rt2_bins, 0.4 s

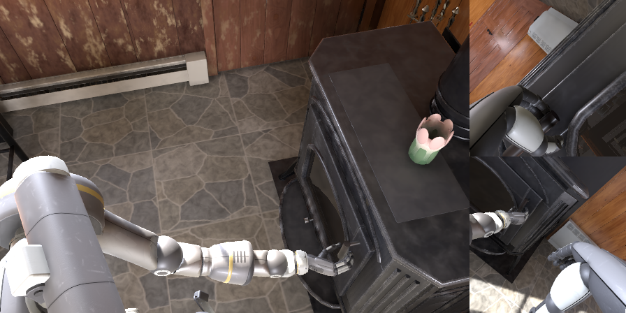R 594 -64 766, 0 0 -100, 100 0 0, 81, tips 13 -10 103, 18 89 104, 3 90 105, -11 90 102, -24 88 86. L 903 121 603, 88 47 0, -47 88 0, 25, tips 13 -20 105, 18 -57 105, 4 -57 105, -10 -58 102, -23 -59 92. Camera 544 -237 1738, 9 54 -84, 98 -21 -2

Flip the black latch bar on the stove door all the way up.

0 128 129 128 128 128 128 0 128 128 128 128 128 128 128 128 128 128 128 128 128 128 128 128 129 128 128 128 128 220 127 124 128 128 134 128 128 133 128 128 133 128 128 133 128
